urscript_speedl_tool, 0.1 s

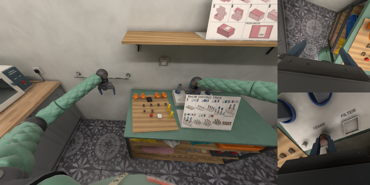R 500 723 659, 0 100 0, 97 0 -23, 23. L -286 631 631, 0 100 0, 100 0 0, 110. Base. Camera 1637, 0 70 71, 100 0 0

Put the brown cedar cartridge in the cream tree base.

speedl(in_tool([0.007, -0.002, 0.011, 0.00, 0.00, 0.00]), a=5) # right
rq_move(214) # right
speedl(in_tool([0.000, 0.000, 0.000, 0.00, 0.00, 0.00]), a=5) # left
rq_move(0) # left
set_base([0.000, 0.000, 0.00])
